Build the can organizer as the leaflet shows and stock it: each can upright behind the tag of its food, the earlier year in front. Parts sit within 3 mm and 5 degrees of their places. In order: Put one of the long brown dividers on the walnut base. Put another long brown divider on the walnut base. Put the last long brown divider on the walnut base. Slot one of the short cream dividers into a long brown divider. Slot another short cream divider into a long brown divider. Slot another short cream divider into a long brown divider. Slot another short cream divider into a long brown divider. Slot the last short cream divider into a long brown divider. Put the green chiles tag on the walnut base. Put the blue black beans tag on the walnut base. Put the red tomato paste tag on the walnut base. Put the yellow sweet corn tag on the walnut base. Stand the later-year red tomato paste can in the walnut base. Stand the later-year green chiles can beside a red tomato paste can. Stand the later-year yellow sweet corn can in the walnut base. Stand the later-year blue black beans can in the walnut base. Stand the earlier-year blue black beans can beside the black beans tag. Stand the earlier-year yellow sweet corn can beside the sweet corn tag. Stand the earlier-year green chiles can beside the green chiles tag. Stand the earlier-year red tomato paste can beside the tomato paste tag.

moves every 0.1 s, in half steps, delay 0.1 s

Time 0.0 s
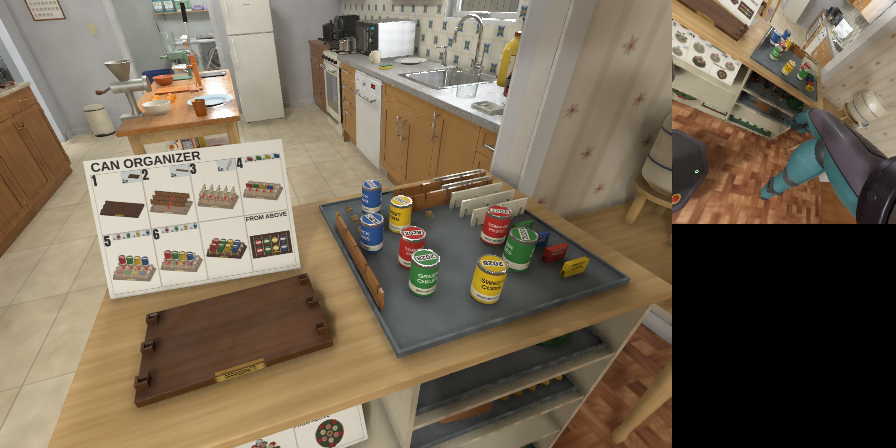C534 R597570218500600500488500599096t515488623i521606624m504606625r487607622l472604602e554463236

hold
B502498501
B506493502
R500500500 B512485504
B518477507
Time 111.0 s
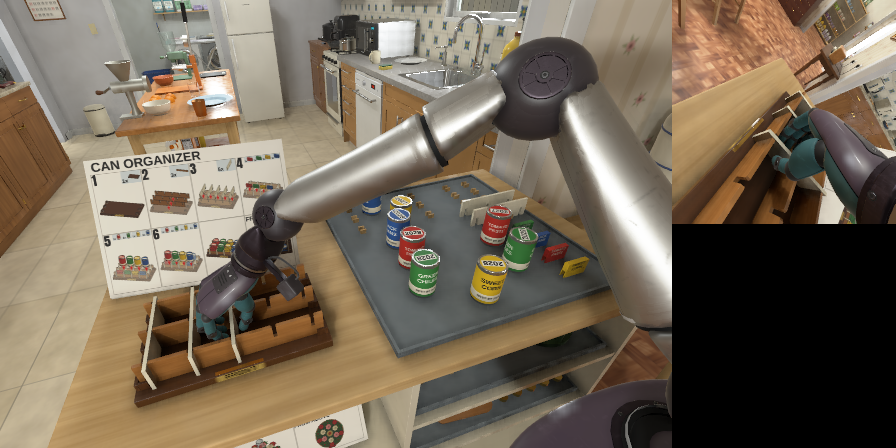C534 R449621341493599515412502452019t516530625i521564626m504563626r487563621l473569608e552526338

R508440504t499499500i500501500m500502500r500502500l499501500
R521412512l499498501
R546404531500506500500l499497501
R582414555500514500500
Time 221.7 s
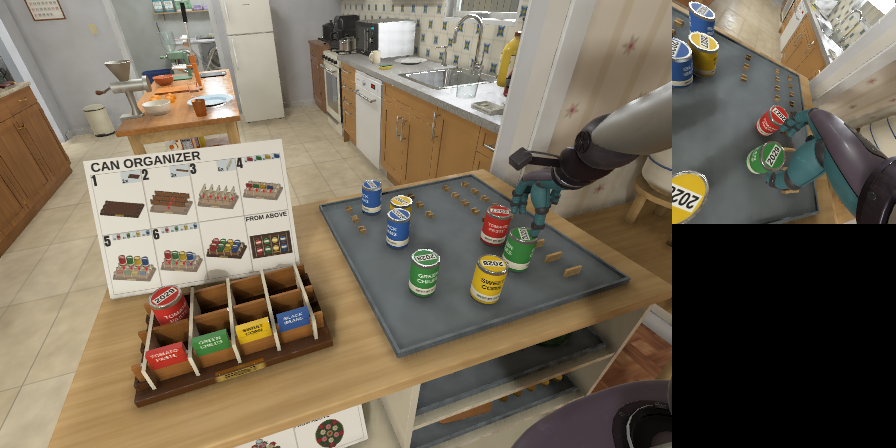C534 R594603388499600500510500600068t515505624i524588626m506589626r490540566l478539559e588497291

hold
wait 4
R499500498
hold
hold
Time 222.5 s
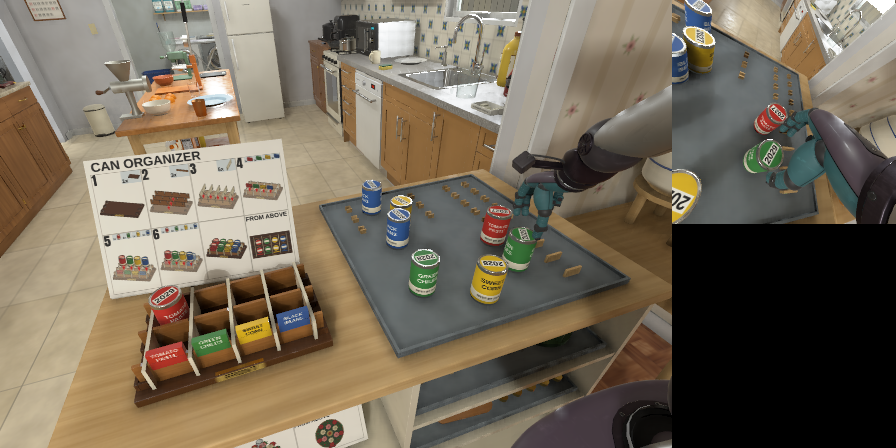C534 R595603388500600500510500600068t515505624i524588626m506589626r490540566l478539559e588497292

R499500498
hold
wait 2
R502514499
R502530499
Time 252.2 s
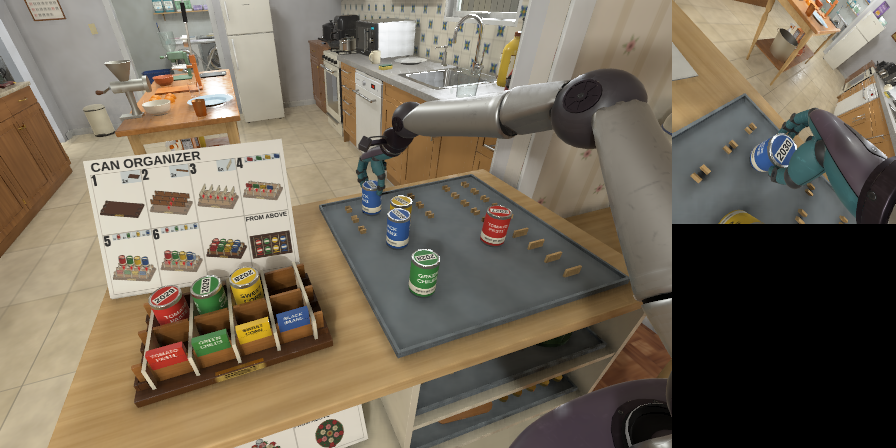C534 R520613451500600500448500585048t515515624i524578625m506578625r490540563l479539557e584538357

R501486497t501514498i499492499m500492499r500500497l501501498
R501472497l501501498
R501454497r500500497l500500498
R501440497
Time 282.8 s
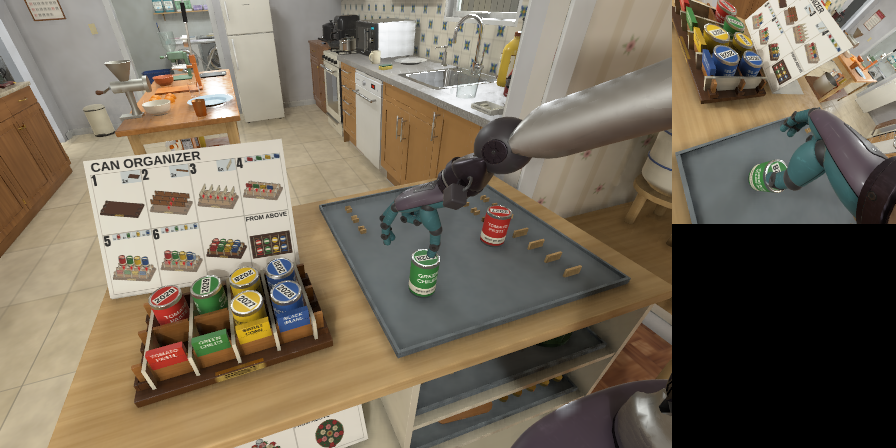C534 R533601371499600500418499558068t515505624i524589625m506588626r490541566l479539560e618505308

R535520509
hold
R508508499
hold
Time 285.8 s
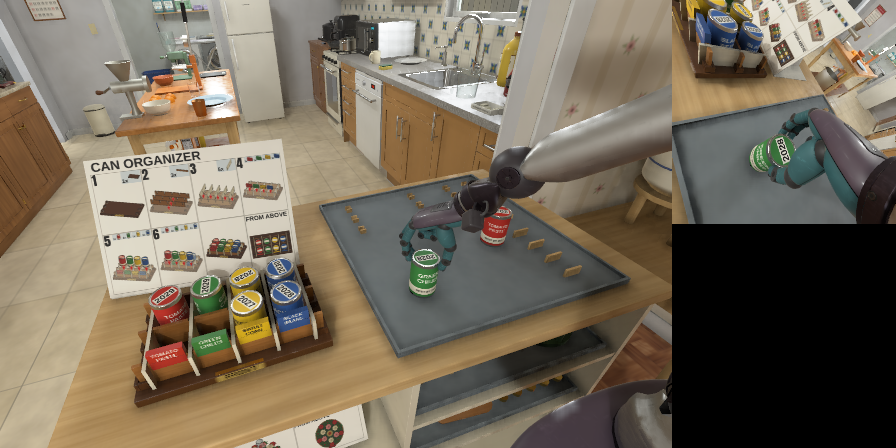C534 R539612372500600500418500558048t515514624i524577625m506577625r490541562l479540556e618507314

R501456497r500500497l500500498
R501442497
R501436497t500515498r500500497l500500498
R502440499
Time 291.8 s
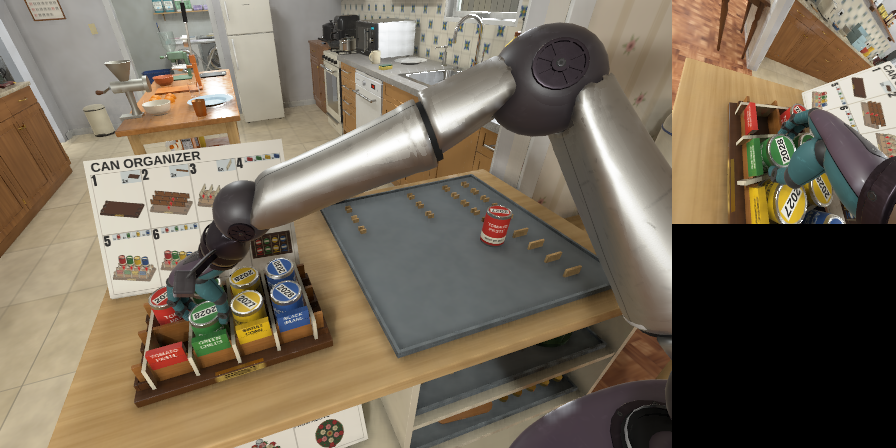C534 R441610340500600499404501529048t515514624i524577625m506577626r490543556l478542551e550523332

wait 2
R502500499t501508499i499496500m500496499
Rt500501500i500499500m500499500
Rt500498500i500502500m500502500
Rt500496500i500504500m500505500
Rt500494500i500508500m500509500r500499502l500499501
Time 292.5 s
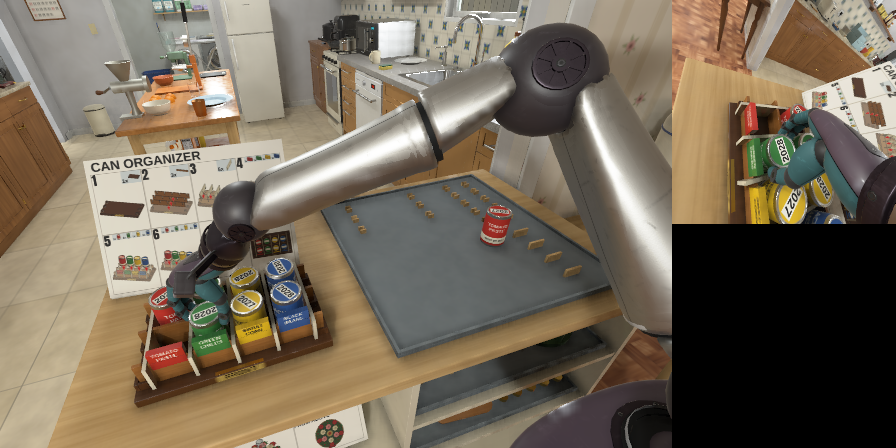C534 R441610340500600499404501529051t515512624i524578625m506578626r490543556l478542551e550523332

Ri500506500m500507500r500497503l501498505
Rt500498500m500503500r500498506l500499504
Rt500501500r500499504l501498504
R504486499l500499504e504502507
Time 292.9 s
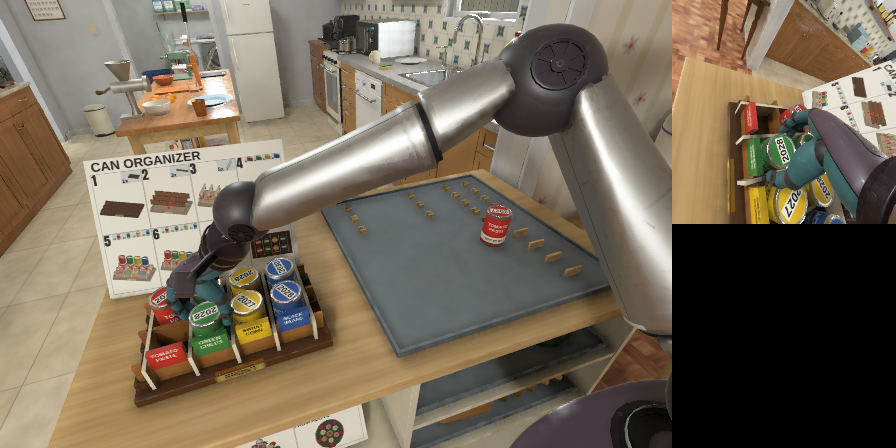C534 R441610340501600499404501529063t515507624i524585625m506585626r490540560l478540555e550523332

R504466499r500500502l501499504
R522448508t500497500i499504500m500504500r500500502l500501503
R547436520500502500500r500500502l501500502
R584444537500508500500t500497500r500500502
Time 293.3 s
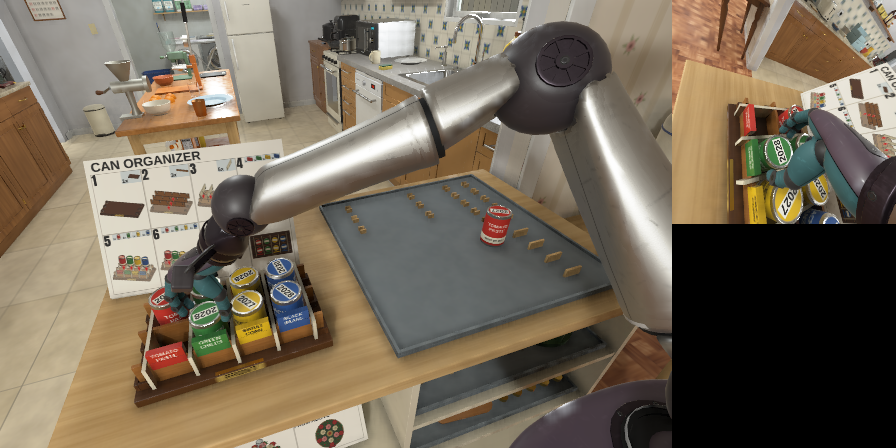C534 R442606341500600500404500529065t515507624i524587625m506587626r490540563l478539559e553521333

R619462553500514500500i500501500r500500502
R644480565500522500500r500500502
R659492571500526500500e613446472
R664498573500528500500
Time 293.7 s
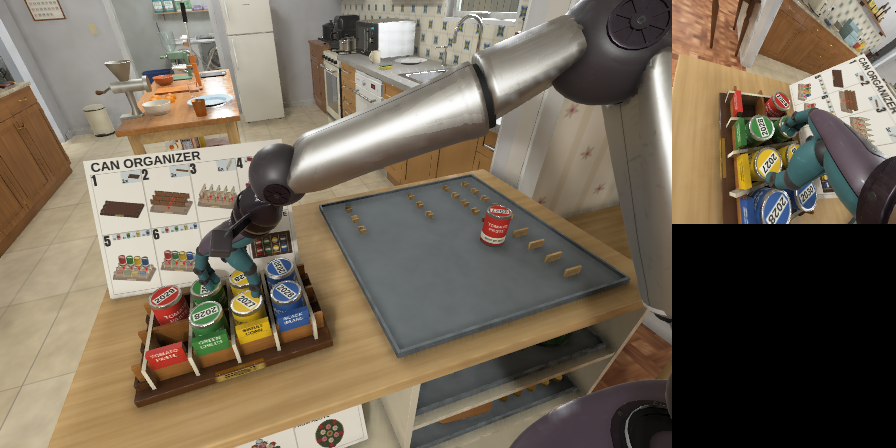C534 R459600349500600500407500536069t515505624i523589625m506589626r490540566l479539560e569513329

R667500575500528500500
R667500575500530500500
R668498574499530498500
R668498574499530498500
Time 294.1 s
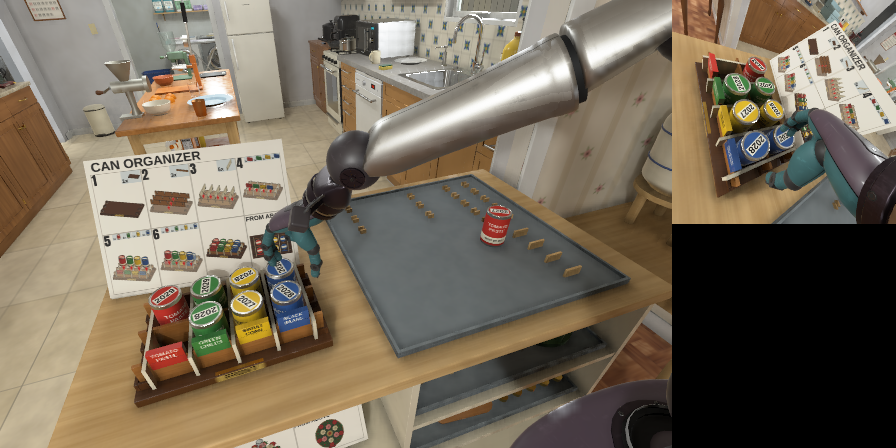C534 R484600361499600500413500550069t515505624i523589625m506589626r490540566l479539560e585506323

R668500574499530498500e588482455
R667500575500530500500
R667500575500530500500
R669498576500530500500
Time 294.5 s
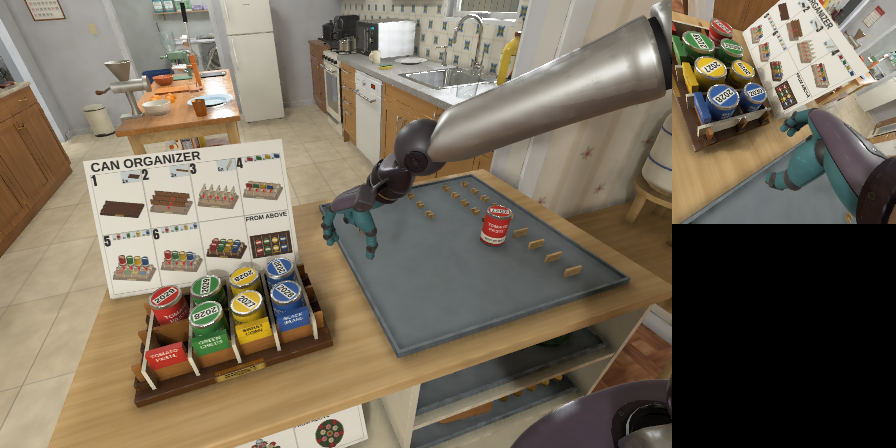C534 R509600373499600500422500563069t515505624i523589625m506589626r490540566l479539560e599503316

R668498574500530500500
R668498574499530498500
R667498575501528497500
R667498575501528497500e570512483
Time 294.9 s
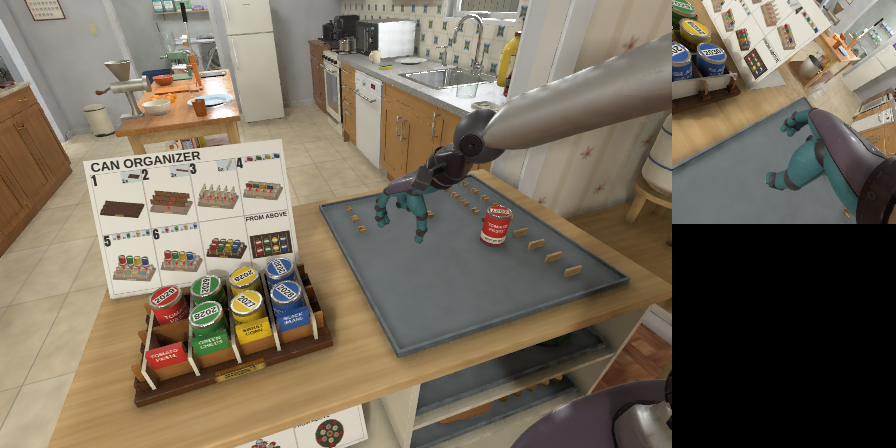C534 R534600384499600500433500575069t515505624i523589625m506589626r490540566l479539560e609503311

R667498575502530499500
R667498575500530500500
R666500573500530500500
R658500569500528500500
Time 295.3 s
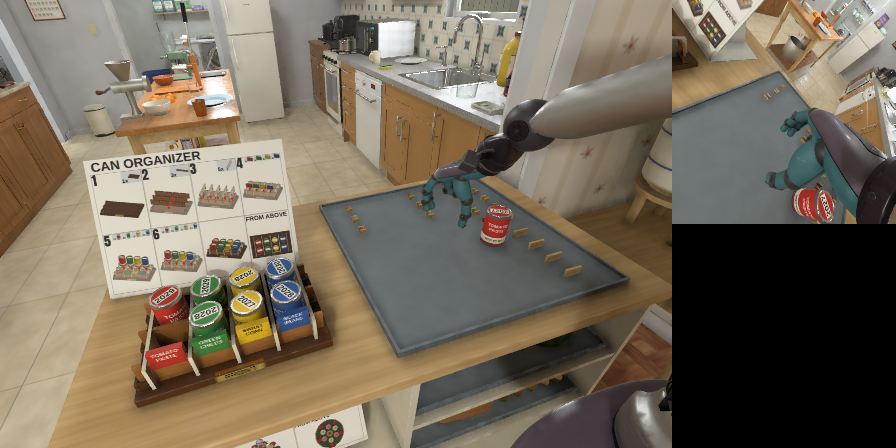C534 R559600396500600500445500584069t515505624i523589625m506589626r490540566l479539560e620506309

R646500565500524500500
R629500558500520500500
R611504549
R587510538501508497500
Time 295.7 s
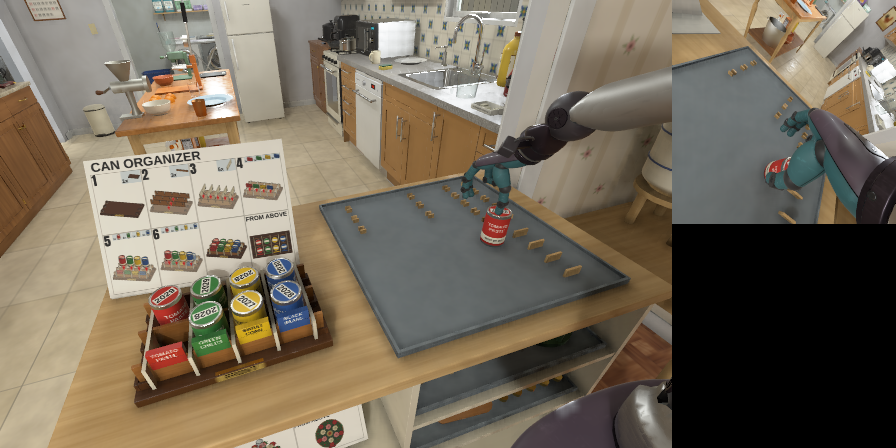C534 R581600407499600500456500590069t515505624i523589625m506589626r490540566l479539560e628510310

R561522526
R536524513
R516518505
hold
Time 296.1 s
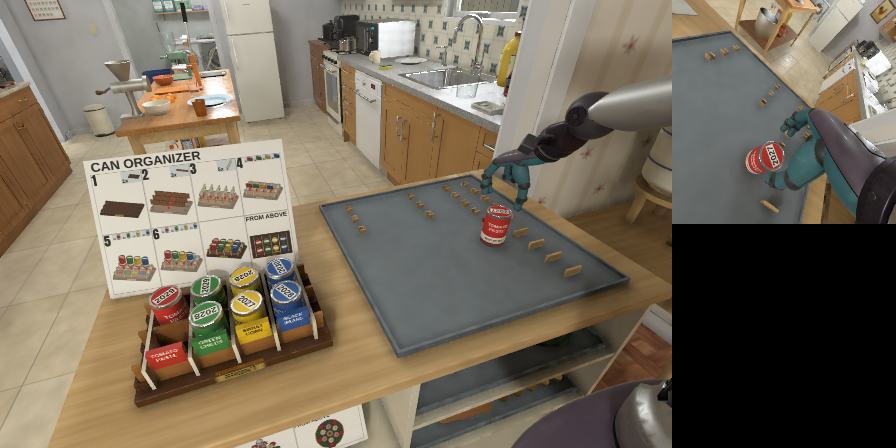C534 R591603411500600500459500591069t515505624i523589625m506589626r490540566l479539560e631513312

hold
hold
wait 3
R497498497
hold
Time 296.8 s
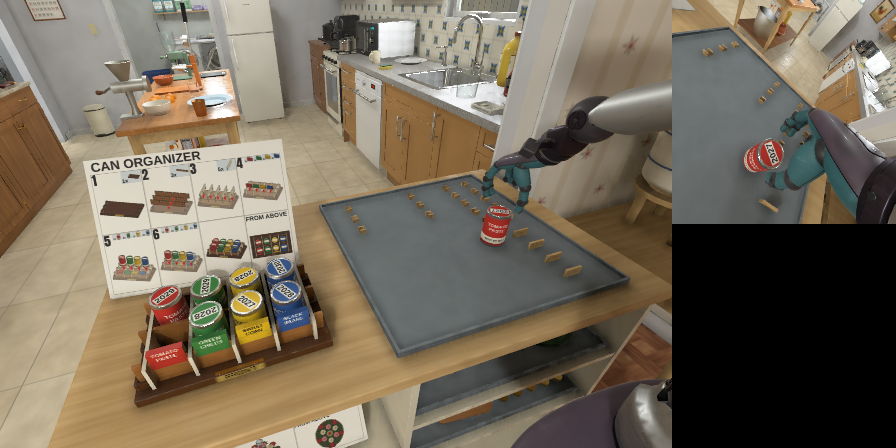C534 R591604411500600500459500591069t515505624i523589625m506589626r490540566l479539560e631513312

hold
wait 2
R499512498
R499526498
R499538498
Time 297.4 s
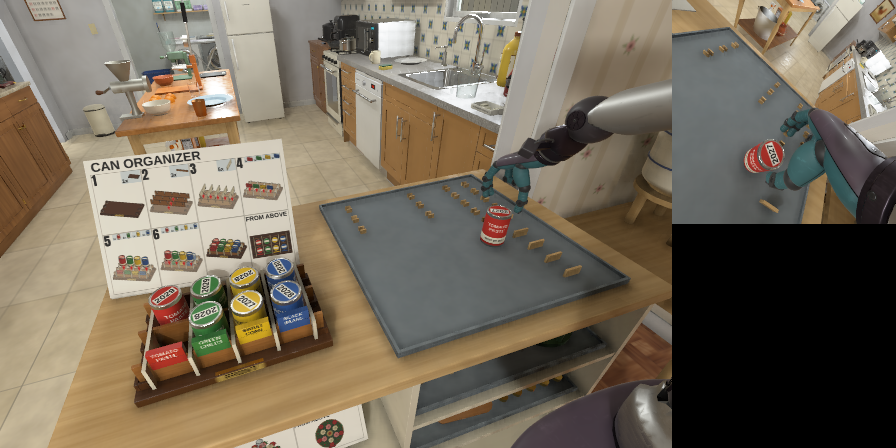C534 R591604411500600500459500591069t515505624i523589625m506589626r490540566l479539560e631513313

R501542497
R501538496
R501530496
R499518498
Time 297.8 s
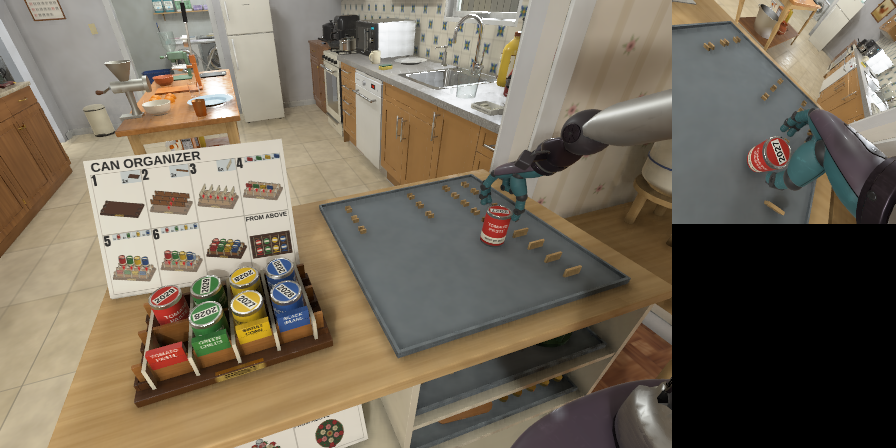C534 R591610411500600500459500591069t515505624i523589625m506589626r490540566l479539560e631514316

hold
hold
R499500498t500505500i500495500m500495500
hold
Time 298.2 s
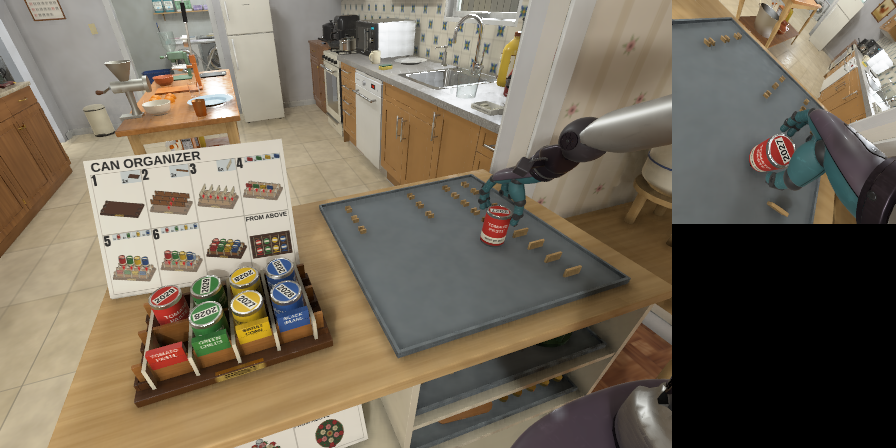C534 R591612411500600500459500591069t515505624i524589625m506589626r490540566l479539560e631515316

Rt500505500i500495500m500495500
Rt500504500i500495500m500495500
Rt500504500i500495500m500495500
Rt500504500i500495500m500495500
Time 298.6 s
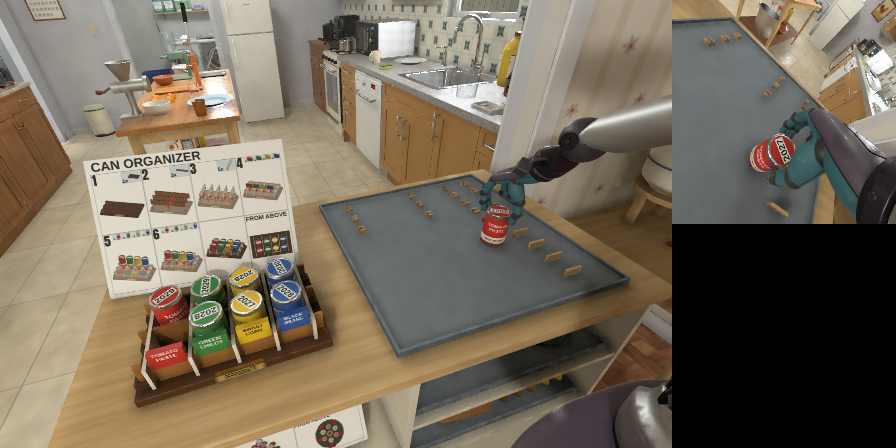C534 R591612411500600500459500591056t515511624i523582625m506582626r490540566l479539560e631515316

Rt500504500i500495500m500494500
Rt500504500i500495500m500494500
Rt500502500i500499500m500498499
Rt500508499i500498499m500497498r500500499l500501498
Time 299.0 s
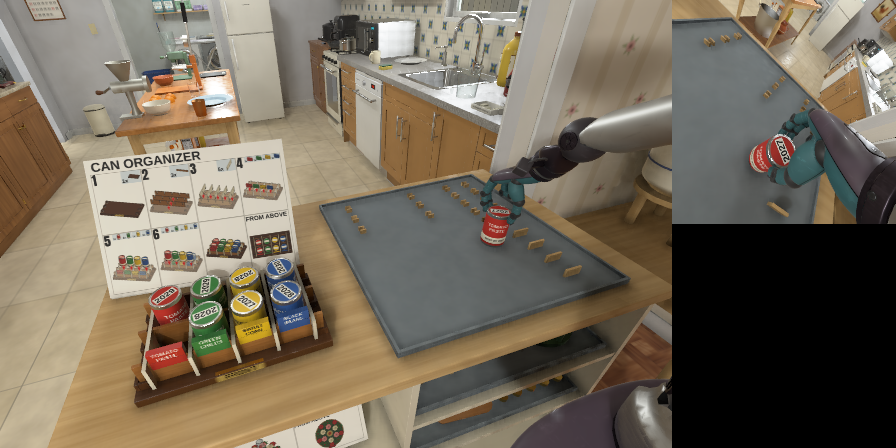C534 R591612411500600500459500591049t515513625i524578625m506578625r490540566l479539559e631515316

Rt500514498i500495499m500495498r500500497l500500497
Rt501515498i499494499m500493498l501500497
R499496498t501515498i499492499m500492498r500500497l501500497
R499486498m500491498r500500497
R499474498l500500498e508500487
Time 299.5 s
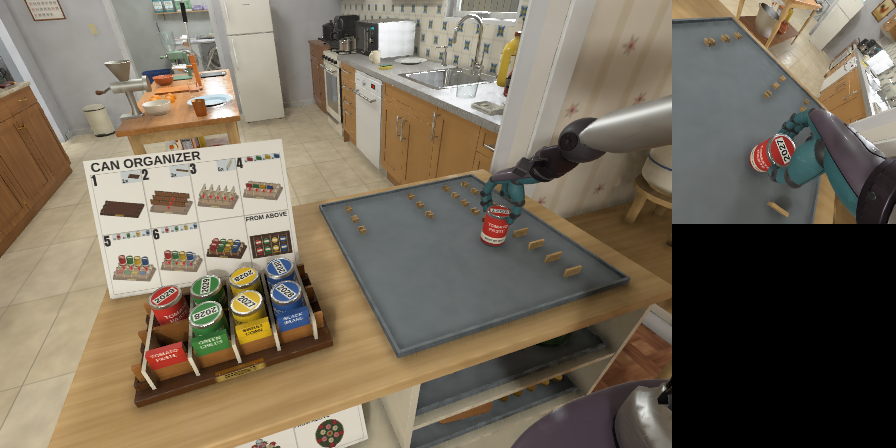C534 R591612411500600500459500591047t515515624i524577625m507578625r490540562l479539556e631515316

R501454497r500500497l500500498e508494478
R501442497e504492473
R501436497r500501497l500501498e499488473
R499440498e496488476
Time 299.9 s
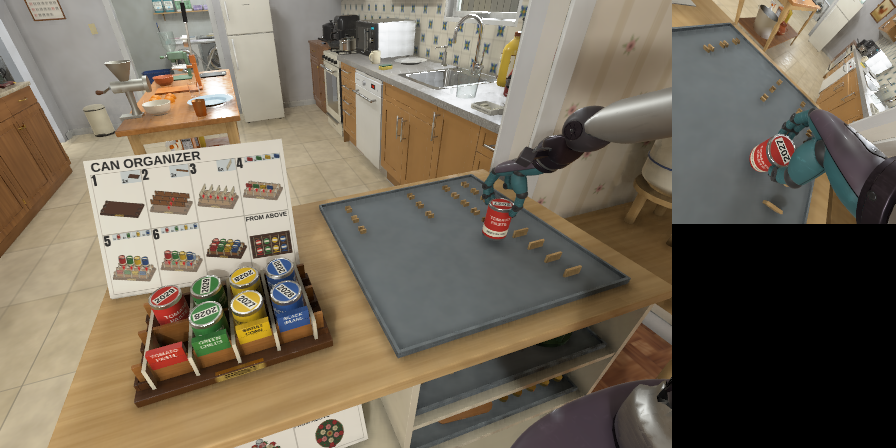C534 R591605411500600500459500591047t515515624i524577625m507577625r490540559l479540553e632514313

R499456498
Rr500501498l500501499
hold
hold
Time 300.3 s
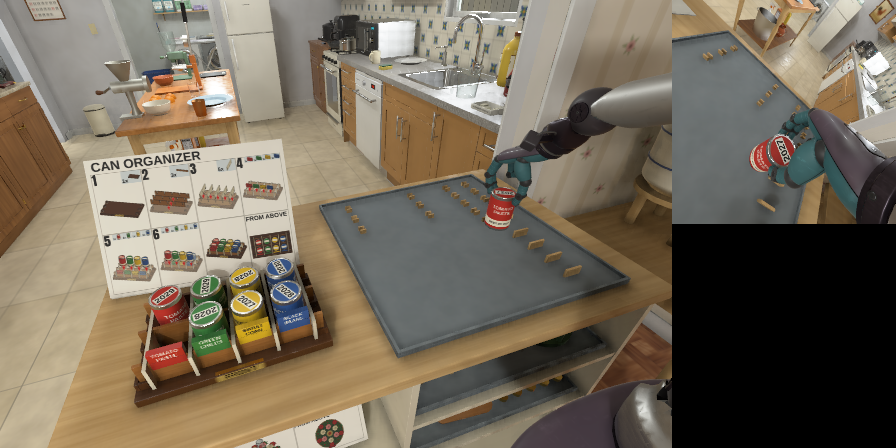C534 R591600411500600500459500591047t515515624i524577625m507577625r490542557l478541552e631512311

Rm499492499r499501499l500501499
hold
R499494496
R489476491
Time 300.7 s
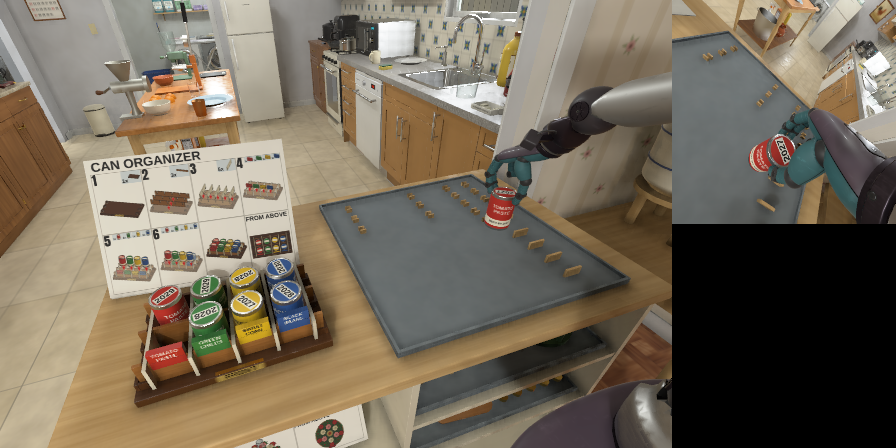C534 R591600411500600500459500591047t515515624i523577625m506577626r490542556l478542551e631512311

R474454486
R452428476
R432410466
R404408454500496500500
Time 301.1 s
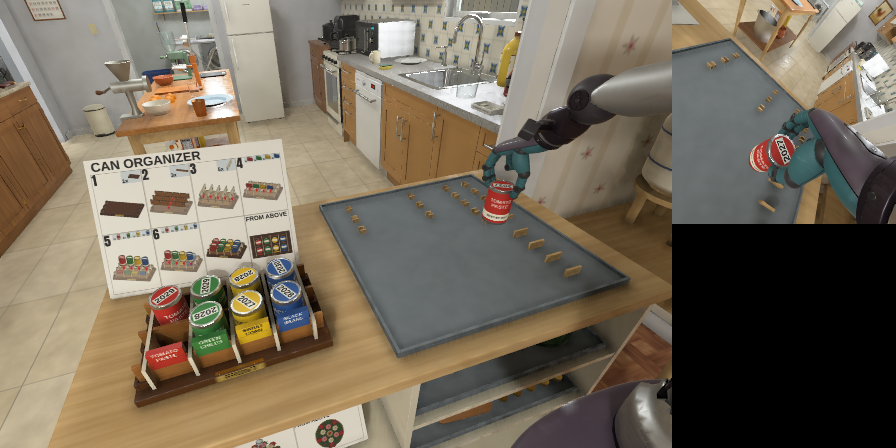C534 R585591409500600500459500591047t515515624i523577625m506577626r490542556l478542551e627508306

R382416443498490501500
R362438435498482501500
R352458430498478501500e450476477
R346476425500474500500
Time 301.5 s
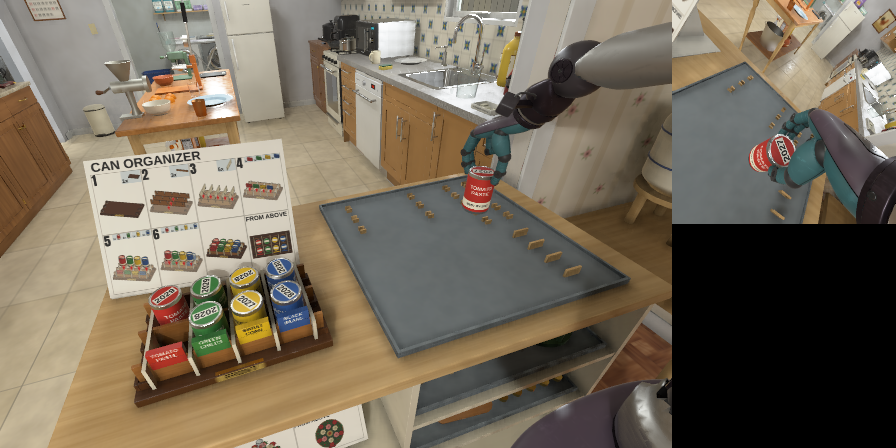C534 R566580400500600500453500588047t515515624i523577625m506577626r490542556l478542551e617503300

R344488424500474500500
R344494424501472502500
R342498425499472503500
R342498425499472503500
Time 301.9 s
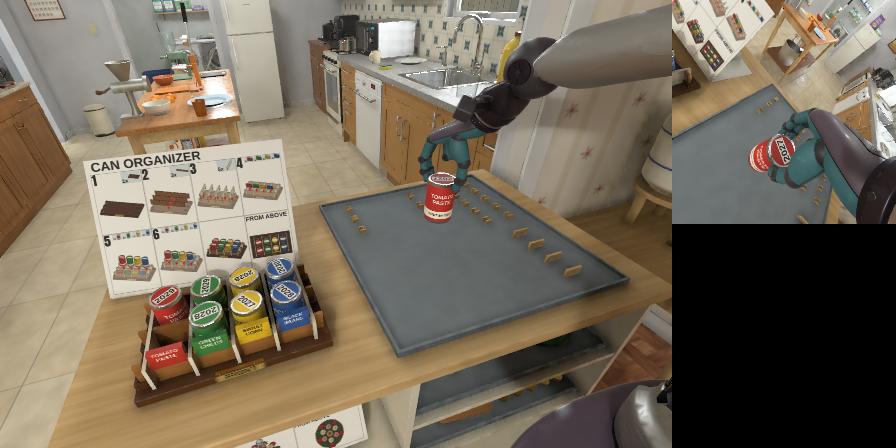C534 R542579389500600500440500580047t515515624i523577625m506577626r490542556l478542551e610500300

R344498426498472501500
R344496426500472500500e454500539
R344496426500474500500e453504548
R344496426501474502500
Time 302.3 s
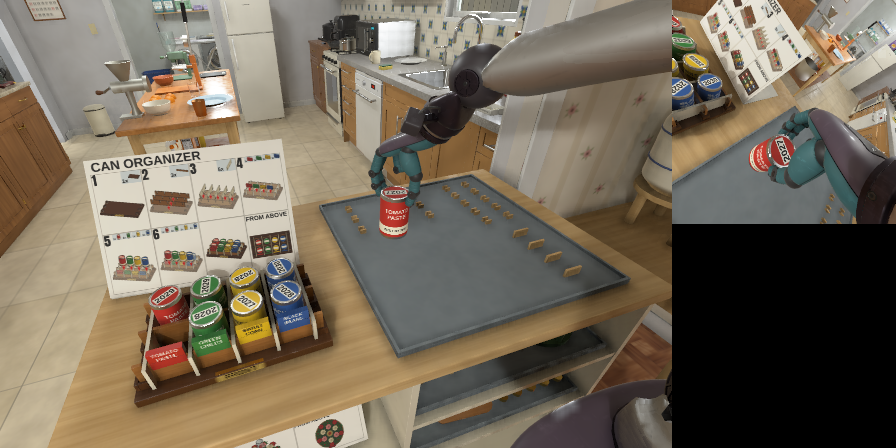C534 R518579378501600499429501571047t515515624i523577625m506577626r490542556l478542551e603500305

R344498424501474502500
R344498424501472502500
R344498424500472500500
R344496424500472500500e419528572
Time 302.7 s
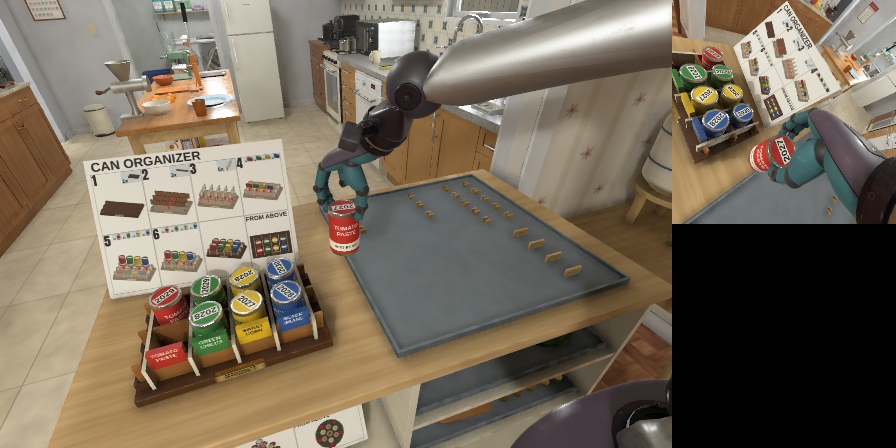C534 R494579367500600499420501560047t515515624i523577625m506577626r490542556l478542551e593502315

R344496424500472500500e410534570
R344496424501472502500e402540567
R344498424501474502500e393544559
R344498424501474502500t500515498m501492498r500501500
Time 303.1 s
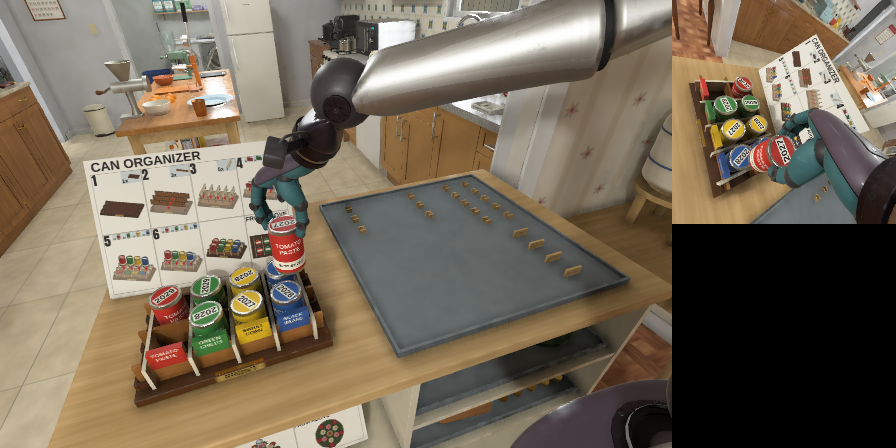C534 R469579356501600499412501548047t515515624i523577625m506577626r490542556l478542551e579508325

R344498426501474502500
R346500425501474502500
R353504427501474502500
R363514432501480502500
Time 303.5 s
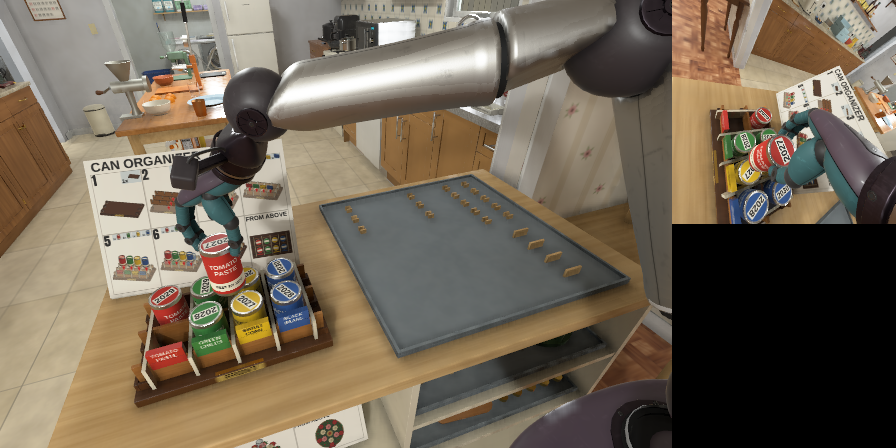C534 R445579345501600499406501535047t515515624i524577625m507577626r490543556l478542551e560516331

R378524440501486502500
R403536450500492500500
R427544464e425552496
R454546475e448542501
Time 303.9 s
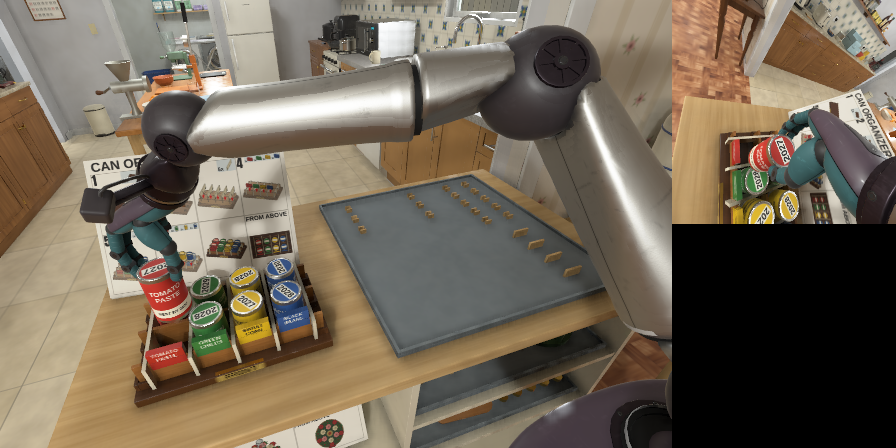C534 R428584336501600499404501529047t515515624i524577625m507577626r490543556l478542551e544525330

R471542484e467532503
R486530490e482520502
Re491508499
R501506496501500502500
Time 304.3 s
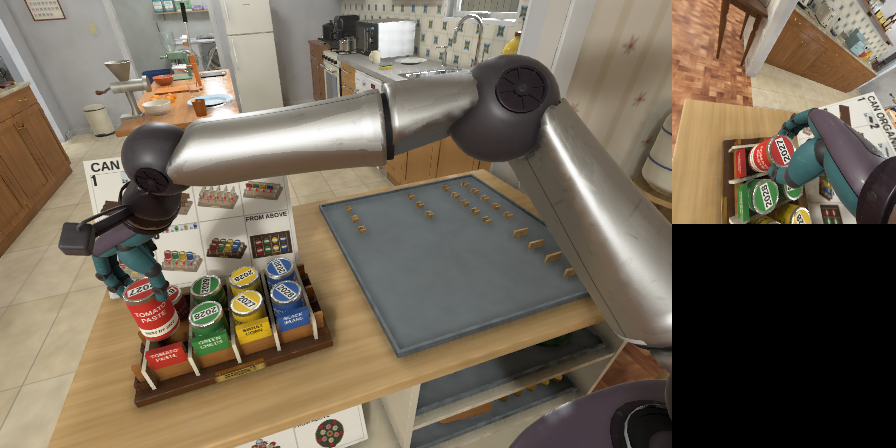C534 R424590335501600499404501529047t515515624i524577625m507577626r490543556l478542551e540529330

hold
hold
hold
R504500501503500501500
R504504501504500501500
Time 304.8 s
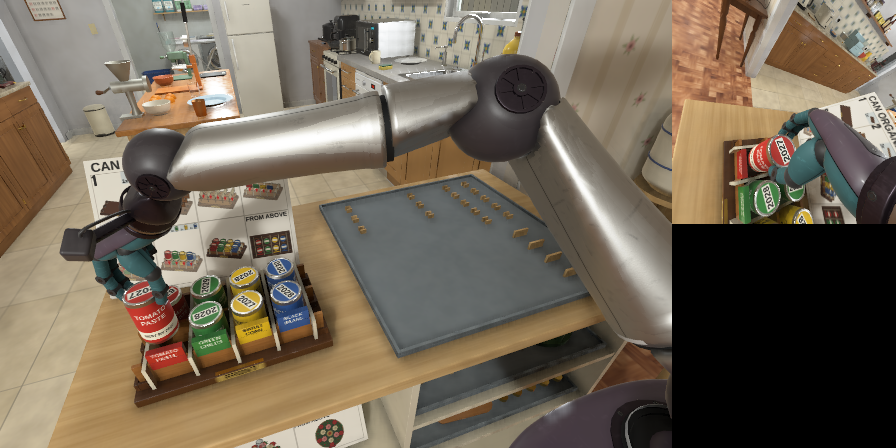C534 R424591335500600499404501529047t515515624i524577625m507577626r490543556l478542551e540528330

R504510501
R502516499
R501530497
R501542497
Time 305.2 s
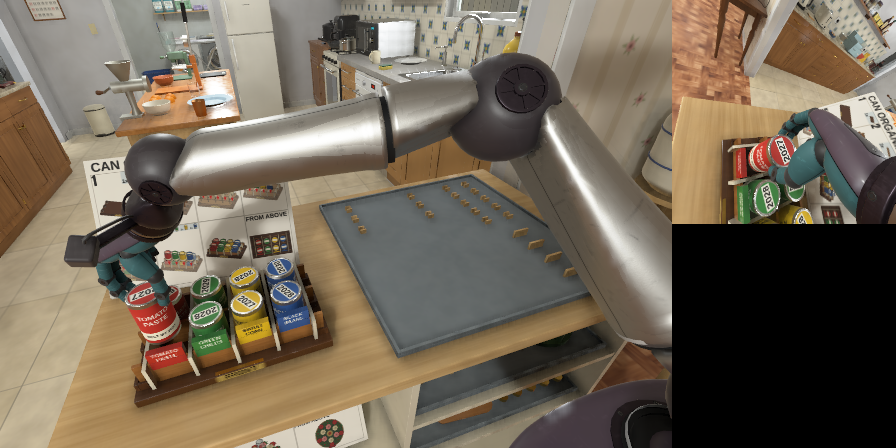C534 R424593335500600501404500529047t515515624i524577625m507577626r490543556l478542551e540529330

R504554499
R504558499
R504560499
R502556499
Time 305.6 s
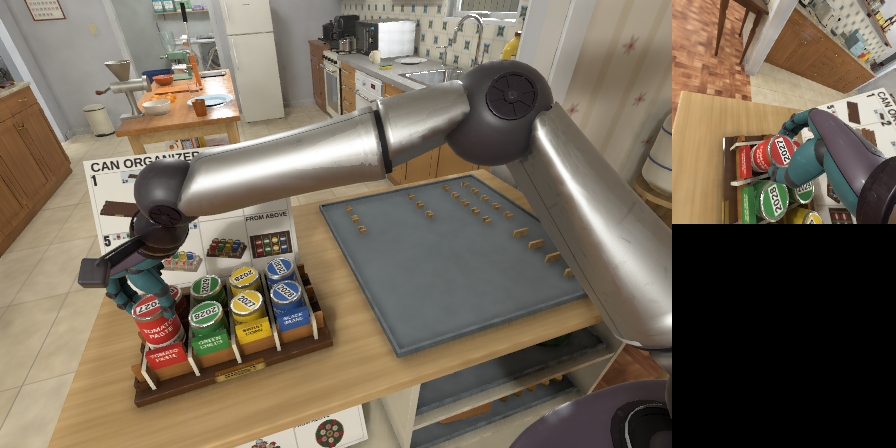C534 R424601335500600501404500529047t515515624i524577625m507577626r490543556l478542551e538530330

R504550499
R504538499
R504522499t502515498m499492498
hold
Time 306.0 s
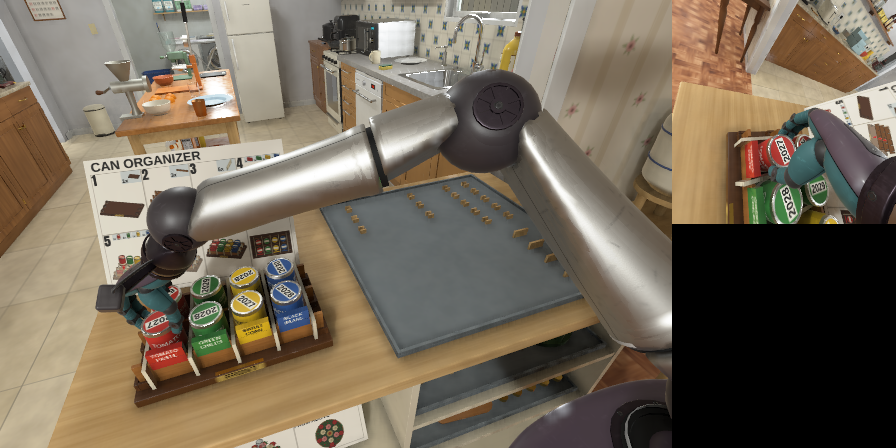C534 R424609335500600501404500529047t515515624i524577625m507577626r490543556l478542551e537532331

hold
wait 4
R506498498
hold
Rt500515498i499493500
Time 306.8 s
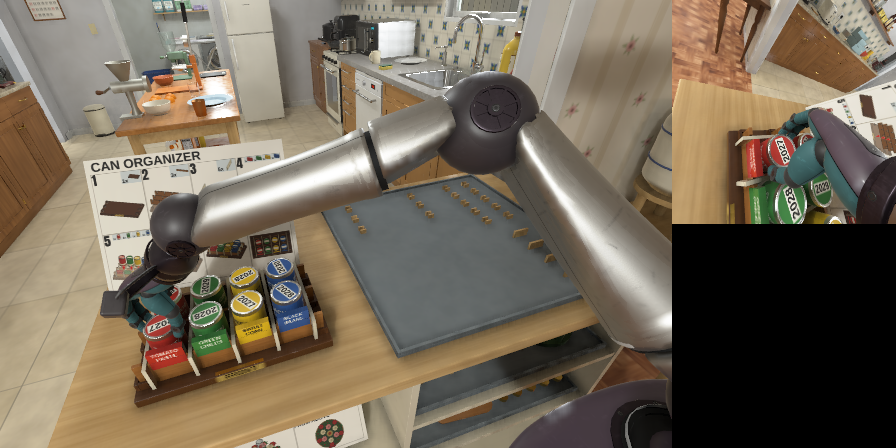C534 R424610335500600501404500529047t516515624i524577625m506577626r490543556l478542551e537532331

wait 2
Rt500508499i500496499m500496499
Rt501500500i500500499m500499500
Rt500498500i500502500m500502500
R502500499t500496500i500504500m500504500
Rt499494500i500507500m500508500r500499502l500499501
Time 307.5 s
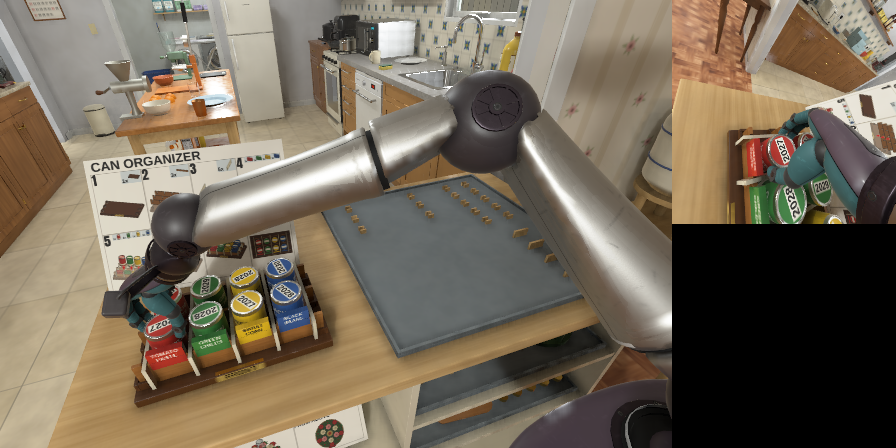C534 R425610335500600501404500529052t516512624i523580625m506580626r490543556l478542551e537532331

Rt499495500i500506500r500497503l500500503
Rt499498500m500504500r500499505l500499503
Ri500501500r500499503l501498506
R506486494m500499500r500500502
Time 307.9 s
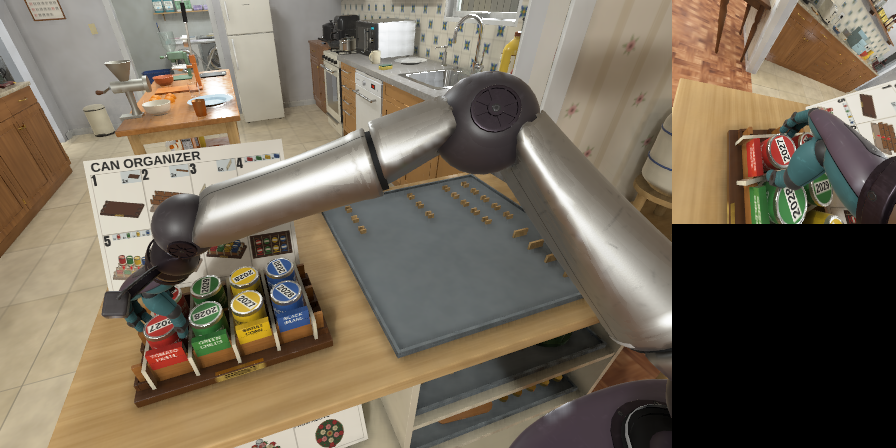C534 R424610335500600501404500529062t515508624i524585625m506586626r490541560l478540555e537532331

R511468488r500501504l500500503
R518442477r500501504l500500502e521476493
R525416468
R535394452r500499501
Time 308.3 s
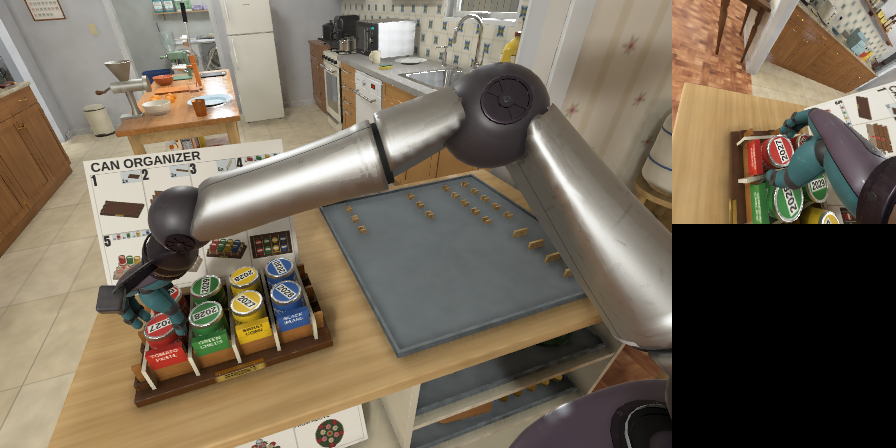C534 R426604333500600501404500529062t515508624i524585625m506585626r490542564l478540559e540529330

R547378433r500499501
R562380414l501500501
R573396397r500499501
R576424394e564432447
